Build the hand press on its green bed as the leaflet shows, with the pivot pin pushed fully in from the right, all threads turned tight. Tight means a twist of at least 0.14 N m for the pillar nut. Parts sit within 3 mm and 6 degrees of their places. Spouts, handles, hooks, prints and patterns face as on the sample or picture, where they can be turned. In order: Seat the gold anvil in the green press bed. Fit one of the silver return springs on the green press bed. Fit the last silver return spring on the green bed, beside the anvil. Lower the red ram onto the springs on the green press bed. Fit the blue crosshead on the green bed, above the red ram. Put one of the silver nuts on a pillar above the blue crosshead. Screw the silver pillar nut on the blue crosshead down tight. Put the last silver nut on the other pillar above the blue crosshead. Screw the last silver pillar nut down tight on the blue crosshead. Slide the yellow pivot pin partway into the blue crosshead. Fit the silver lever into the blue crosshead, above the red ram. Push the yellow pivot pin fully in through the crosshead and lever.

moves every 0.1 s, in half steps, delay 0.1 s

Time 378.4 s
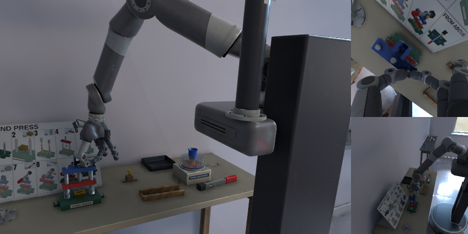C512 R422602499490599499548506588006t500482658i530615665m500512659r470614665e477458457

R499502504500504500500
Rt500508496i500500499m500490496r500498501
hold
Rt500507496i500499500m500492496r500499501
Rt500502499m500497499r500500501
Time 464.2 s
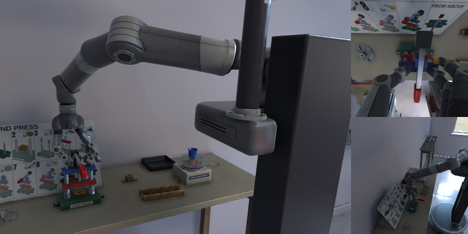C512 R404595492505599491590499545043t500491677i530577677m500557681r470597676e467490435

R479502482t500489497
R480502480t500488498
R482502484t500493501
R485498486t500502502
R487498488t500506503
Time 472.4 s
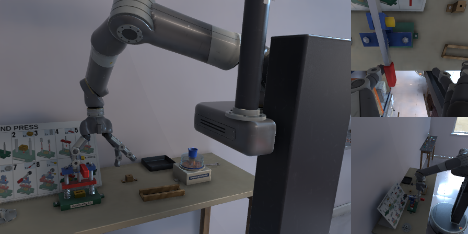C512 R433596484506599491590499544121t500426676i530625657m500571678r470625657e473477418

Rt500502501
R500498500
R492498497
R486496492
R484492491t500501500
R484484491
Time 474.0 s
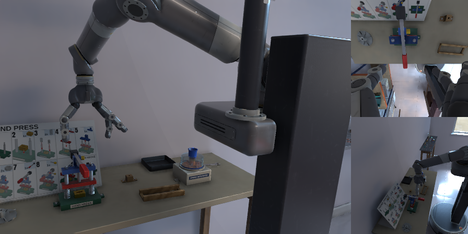C512 R423567484506599492590499544120t500427676i530625657m500571678r470625657e478464418

R498484503
hold
hold
hold
hold
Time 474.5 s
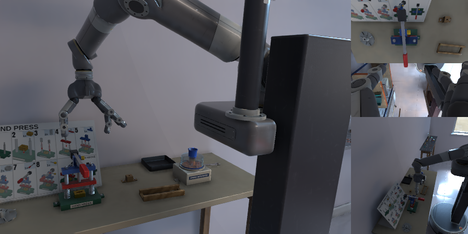C512 R423564484506599491590498544120t500427676i530625657m500571678r470625657e479462419

hold
hold
hold
hold
hold
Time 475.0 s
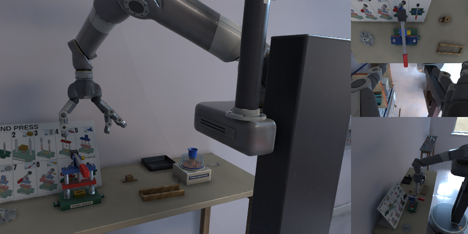C512 R423564484506599491590498544120t500427676i530625657m500571678r470625657e479462419

R500498500
done
